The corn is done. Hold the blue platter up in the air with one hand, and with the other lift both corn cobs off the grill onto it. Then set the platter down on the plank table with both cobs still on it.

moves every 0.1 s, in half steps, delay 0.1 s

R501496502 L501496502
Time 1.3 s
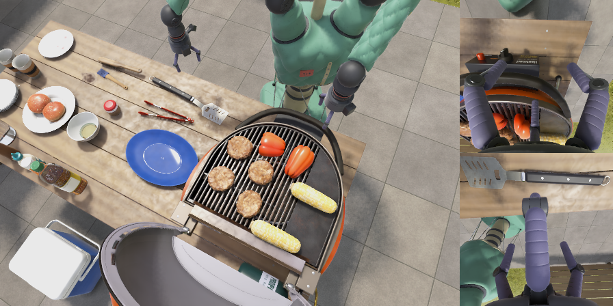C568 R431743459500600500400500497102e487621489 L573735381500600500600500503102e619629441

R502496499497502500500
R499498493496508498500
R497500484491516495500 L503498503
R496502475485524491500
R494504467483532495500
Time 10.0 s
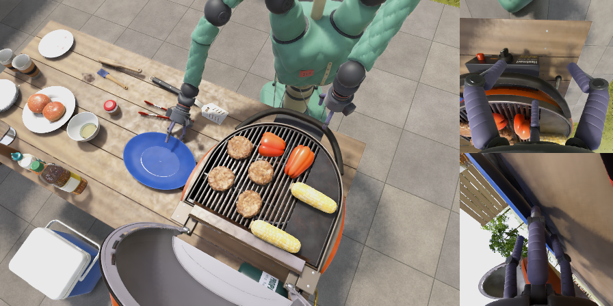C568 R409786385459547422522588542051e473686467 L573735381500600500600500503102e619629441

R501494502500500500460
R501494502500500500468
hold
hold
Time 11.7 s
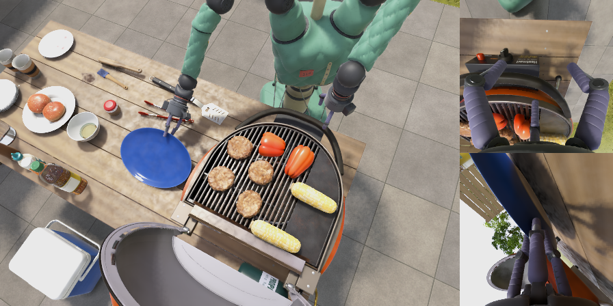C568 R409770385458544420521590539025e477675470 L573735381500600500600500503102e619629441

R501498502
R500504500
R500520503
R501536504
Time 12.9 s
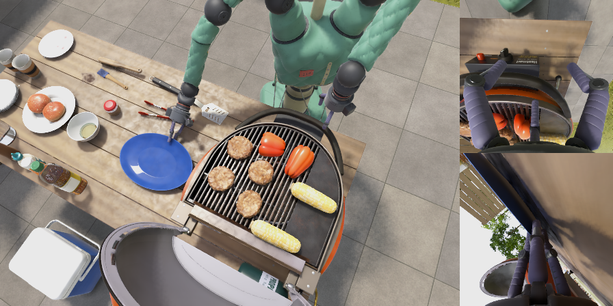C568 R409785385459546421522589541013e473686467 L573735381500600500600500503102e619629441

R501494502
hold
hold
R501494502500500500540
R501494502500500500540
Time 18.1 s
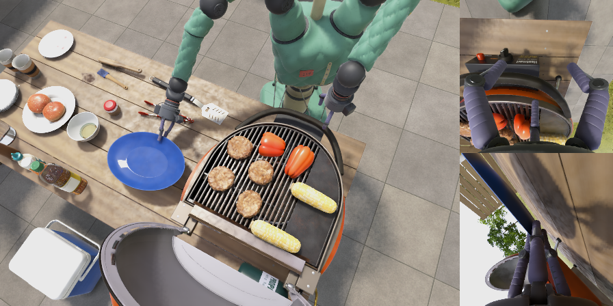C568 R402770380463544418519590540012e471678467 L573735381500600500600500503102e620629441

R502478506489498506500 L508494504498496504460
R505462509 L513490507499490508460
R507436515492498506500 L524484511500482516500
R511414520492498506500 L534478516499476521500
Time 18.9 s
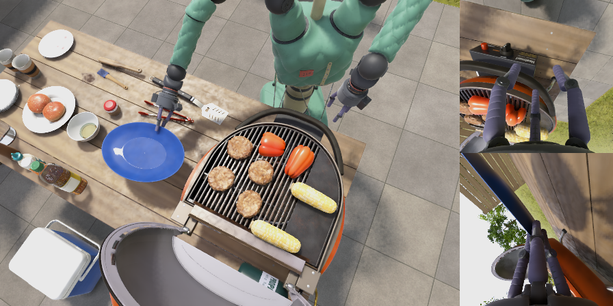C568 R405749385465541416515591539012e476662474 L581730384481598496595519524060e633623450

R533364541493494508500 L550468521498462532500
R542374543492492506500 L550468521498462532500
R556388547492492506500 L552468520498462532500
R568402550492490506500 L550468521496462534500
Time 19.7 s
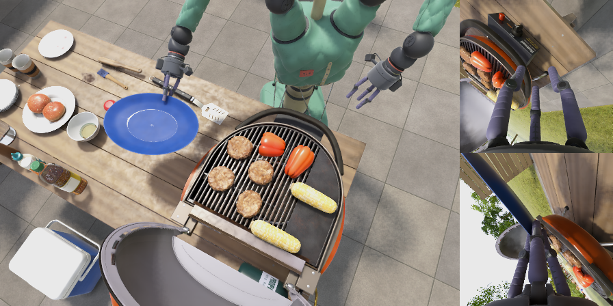C568 R424720401473540412508592539012e497638490 L596721390452585479565550557046e650618470

R628468564494482502500 L552468520498462532500
R632474558494482502500 L552468520496462534500
R634476549494480502500 L552468520496462534500
R637478536494478502500 L552466517496462534500
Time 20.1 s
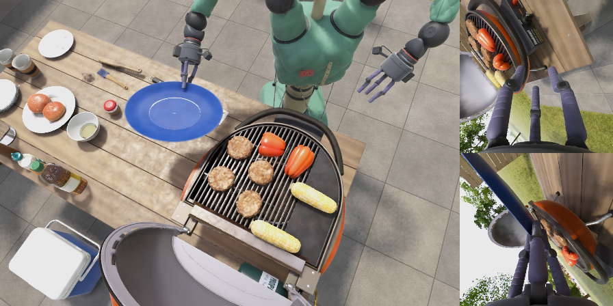C568 R444716410482540410503592540012e511632497 L604716393443575467541561568046e654617481

R637480523494474502500 L553466519498462532500
R638484512493472501500e552478530 L553466519498462532500
R638486499493470501500e530474525 L552466520498462532500
R638488487493468501500 L551466518496462534500
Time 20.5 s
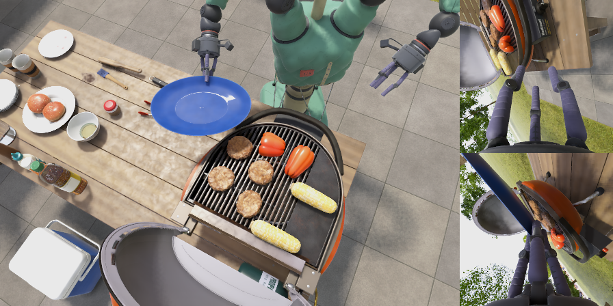C568 R466714412494540408497592540012e520628502 L612711396439564454515567573046e655617491

R638490474493466501500 L551466518495462532500
R639492463493464501500 L553468519495462532500
R640492451493464501500 L553468519498462532500
R640492444494462499500 L553466519496462534500
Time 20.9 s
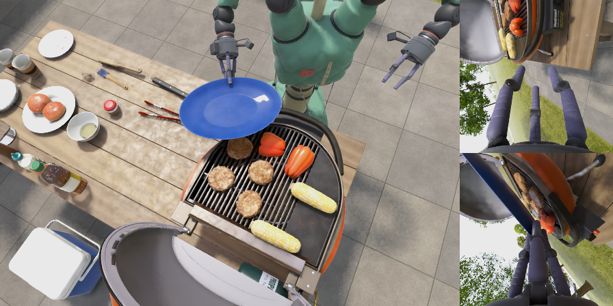C568 R487714406511540409489591539012e521627507 L621706398440552440487568572046e653617500

R642494440494460499500 L551468518496462534500
R640494439493460498500 L548472515496462534500
R640494439493460498500 L540484509498462532500
R640494439493460498500 L532496502498462532500
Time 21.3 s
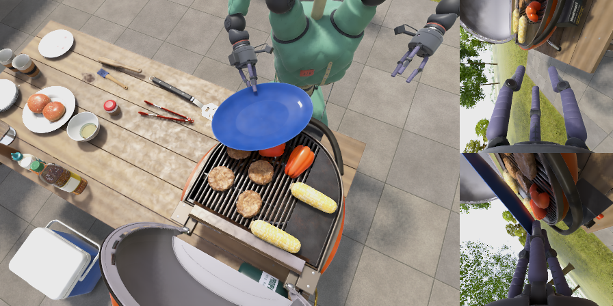C568 R509714396530541414481591536012e515628507 L628702400445540427460565565046e650616506

R642494440493460498500 L519512492498464532500
R639494440493460498500 L510524484497464531500
R640494441493462498500e459512417 L502534478497464531500
R639494440495462497500e466510407 L498540476497466528500
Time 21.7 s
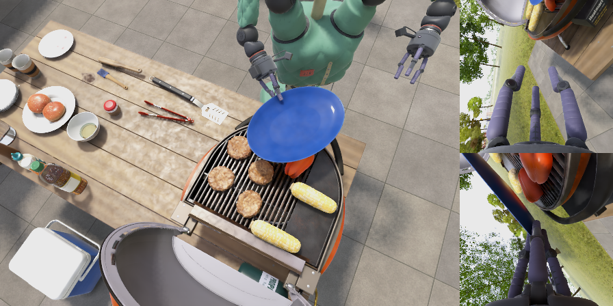C568 R530714386547541422473591532012e508631498 L630706398454530416438556554046e650619503

R639494440495462497500e477516398 L497536480498472522500
R639494440495460497500e489522391 L497528487498478517500e512522464
R640494441495460497500e501524389 L498516494499486511500
R639494443495460497500e510524384 L499506498
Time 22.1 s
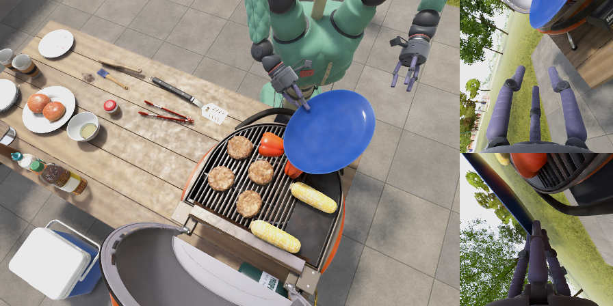C568 R552714376563542434467591526012e505632482 L630711395463525411425549545046e652623498

R637494441495462497500e520528381
R633494442495464497500e529530382
R622494448495466494500e532532390
R607494455495470494500e534532401
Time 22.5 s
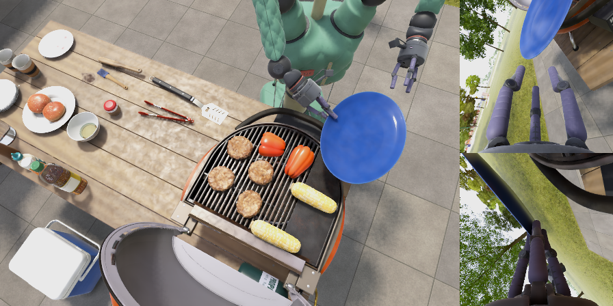C568 R573714366575542448462590518012e508635464 L630711395464524410424548544046e652623497

R585494465495476494500e530528425
R561494474496484495500
R537494486
R519492495
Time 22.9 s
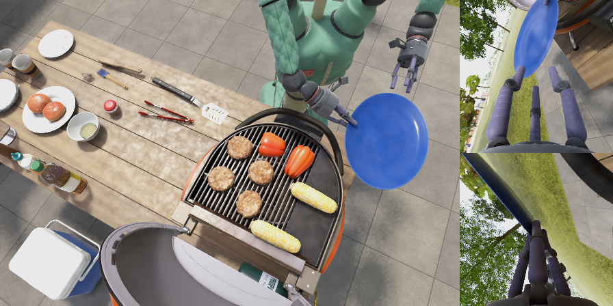C568 R584715361580542457460590514012e512637454 L630711395464524410424548544046e652623497

hold
R501492502
R500492503497498493500
R498492501497498490500
hold
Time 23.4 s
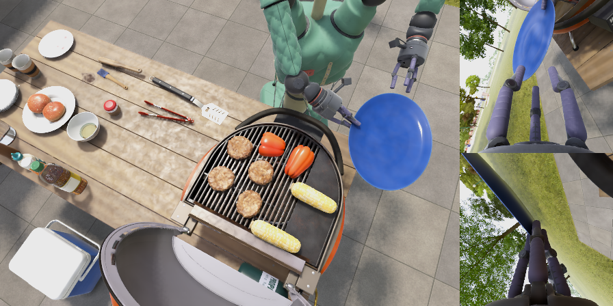C568 R585714361580542458460591514012e512638454 L630711395464524410424548544046e652623497

R498494501497500490500
hold
R500492503498500491500
hold
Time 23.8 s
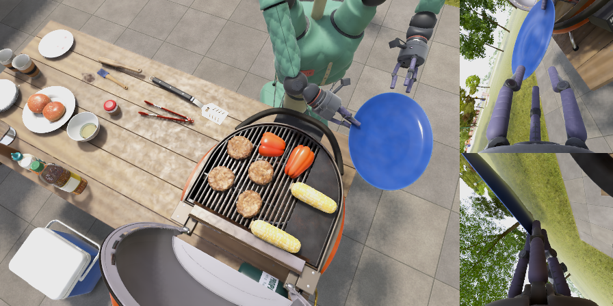C568 R585715361581540458462591514012e512638453 L630711395464524410424548544046e652623497

hold
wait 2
L498496504
R497490503 L499494506
R497490503497500493500
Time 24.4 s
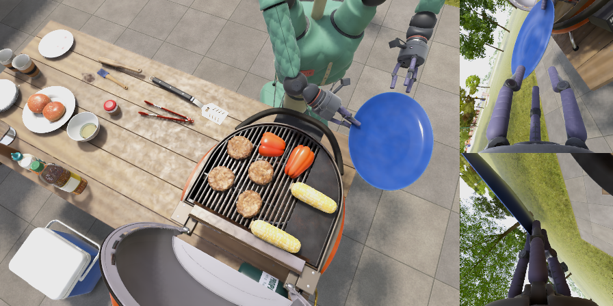C568 R585715361582540458463592514012e512638453 L630711395464524410424548544046e652623497

hold
hold
hold
L492496491499500498500
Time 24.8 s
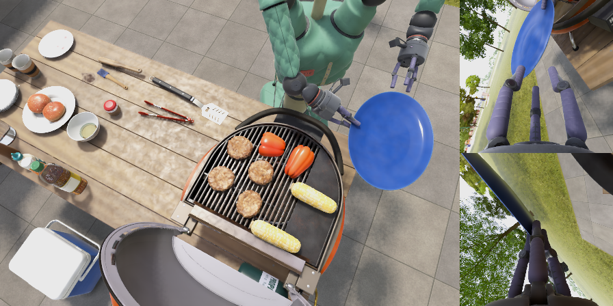C568 R585714361582539458463592514012e512638453 L630711395464524410424548544046e652623498

L484498477
L477502462499498496500
L471504451
L472508446
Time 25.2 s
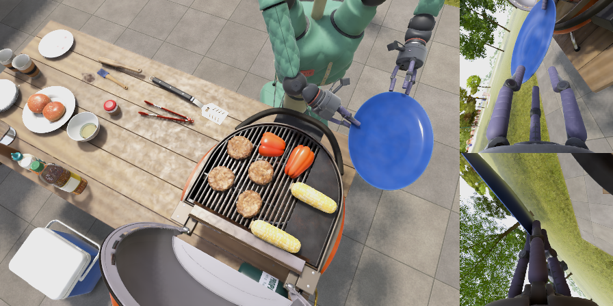C568 R585714361582539458463592515012e512638453 L627712390464524410425550543046e653624494

L473508444
L477510449
L482508458
L489506473
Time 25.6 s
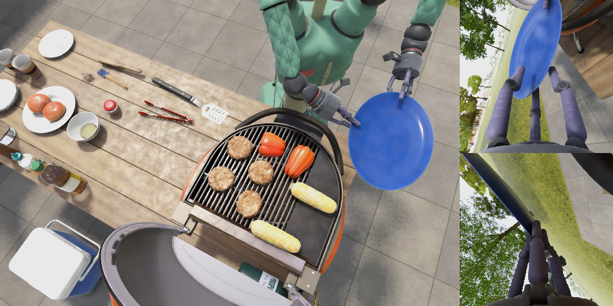C568 R585714361582539458463592515012e512638453 L623714381465525410425550543046e654627486

L493500488
hold
hold
hold
L498496501500500500460
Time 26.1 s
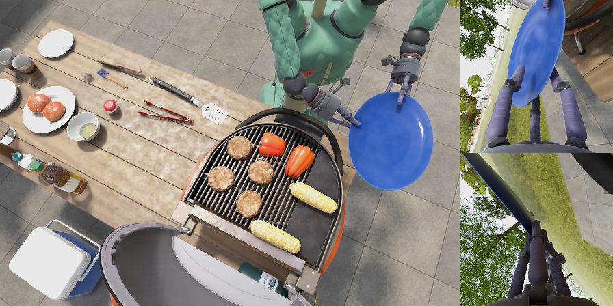C568 R585714361582539458463592515012e512638453 L623714379465525410425550543046e654628485

L498496501500500500460
L500496503500500500460
hold
L500498503500500500460
L500496503500500500469
hold
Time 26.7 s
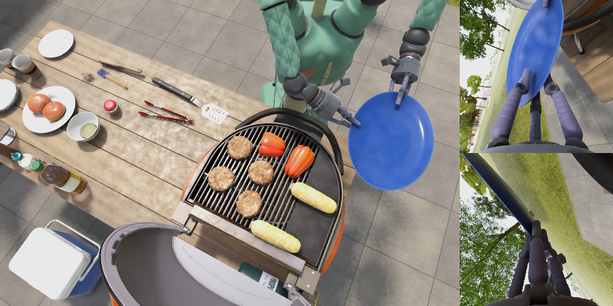C568 R585714361582539457464592514012e512638454 L622714379465525410425550543012e654628484

hold
hold
L501494502496498501500
hold
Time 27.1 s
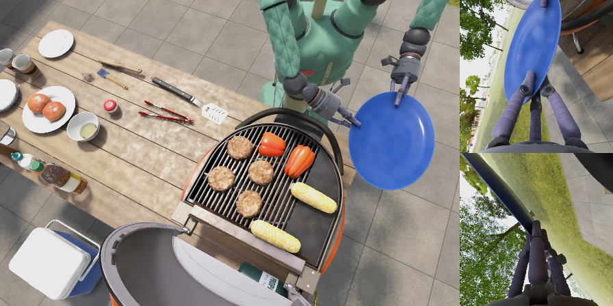C568 R585714361582538457464592514012e512638454 L622714379464526410425550544012e654628485

hold
hold
R498498504501500502540
R498498504501500502540
R500498503501500502540
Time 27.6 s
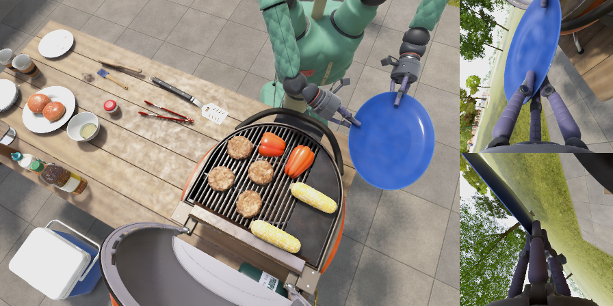C568 R585714361581539458463592514012e512638454 L622715379464526410425550544012e654628485

R500496503499500498540
R497496503499500498540
R498498504499500498540
R498498504499500498540
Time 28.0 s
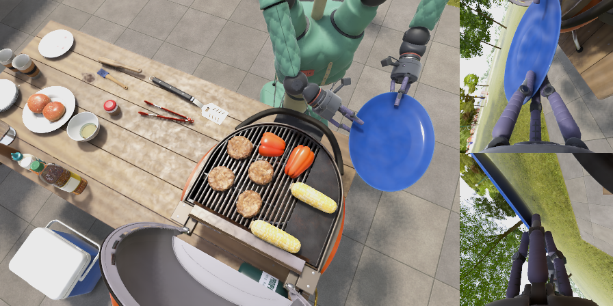C568 R585714361581540458463592515052e512638454 L623715379466528410425549544012e654627485

R500500503500498500540
R500498503500498500531
hold
R498496504
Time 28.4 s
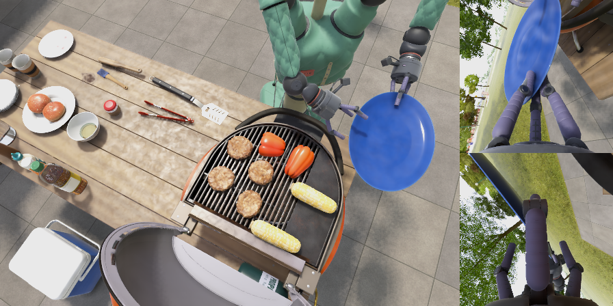C568 R585714361582540458463592514102e512638453 L623715379466528410425549544012e654627485

R486490508
R470484517
R447472527500502500500
R431466532501504502500
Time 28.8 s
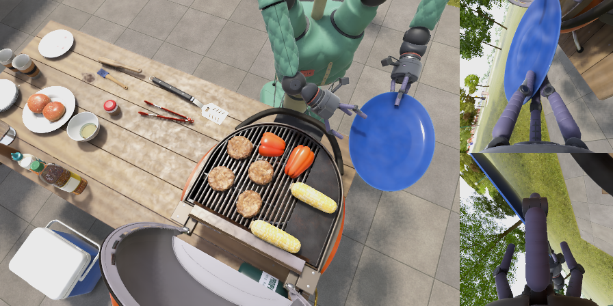C568 R582713362582540458463592514102e510637456 L623715379465528410425549544012e654627485

R426464516506508508500
R432472495511512514500
R444482468519520521500
R454490449523524525500 L500492500
